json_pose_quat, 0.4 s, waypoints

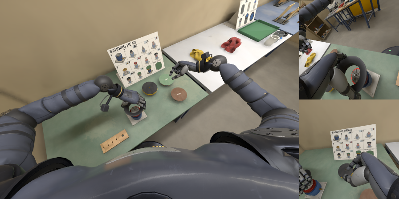R 501 -202 243, -19 71 -68, 97 26 0, 5, tips 16 33 125, 16 62 125, 7 44 75, -10 40 66, -21 39 60. L 373 46 156, 0 1 -100, 17 98 1, 96, tips 15 16 120, 21 -112 121, 4 -103 125, -12 -103 121, -28 -102 104. Base. Camera 115 -10 689, 48 -7 -87, -14 -99 0
{"right": {"position": [0.501, -0.202, 0.243], "rotation": [0.317, -0.560, -0.726, -0.242], "gripper": 0.005, "thumb": [0.016, 0.033, 0.125], "index": [0.016, 0.062, 0.125], "middle": [0.007, 0.044, 0.075], "ring": [-0.010, 0.040, 0.066], "little": [-0.021, 0.039, 0.060]}, "left": {"position": [0.373, 0.046, 0.156], "rotation": [0.001, -0.087, -0.996, -0.004], "gripper": 0.096, "thumb": [0.015, 0.016, 0.120], "index": [0.021, -0.112, 0.121], "middle": [0.004, -0.103, 0.125], "ring": [-0.012, -0.103, 0.121], "little": [-0.028, -0.102, 0.104]}, "base": [0.000, 0.000, 0.000]}

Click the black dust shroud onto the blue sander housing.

{"right": {"position": [0.500, -0.203, 0.242], "rotation": [0.315, -0.560, -0.728, -0.239], "thumb": [0.016, 0.032, 0.125], "index": [0.016, 0.062, 0.126], "ring": [-0.010, 0.041, 0.065]}, "left": {"position": [0.374, 0.046, 0.150], "rotation": [0.014, -0.087, -0.996, 0.000], "gripper": 0.094, "thumb": [0.012, -0.002, 0.123], "index": [0.020, -0.096, 0.126], "middle": [0.005, -0.091, 0.126], "ring": [-0.012, -0.096, 0.123]}}
